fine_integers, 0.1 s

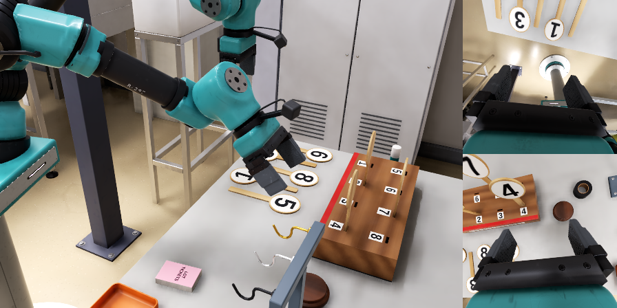R 862 -87 195, 66 -16 -73, -23 -97 0, 94. L 703 227 252, 0 0 -100, -22 -97 0, 94. Camera 923 -794 648, -19 84 -51, 97 23 0
86186,-8671,19538,28290,-3240,11105,9400,70327,22675,25248,-31212,3539,-6,9400

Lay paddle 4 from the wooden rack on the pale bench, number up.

89837,-5409,18312,27308,-3145,13072,9400,70329,22694,25239,-31219,3537,-2,9400
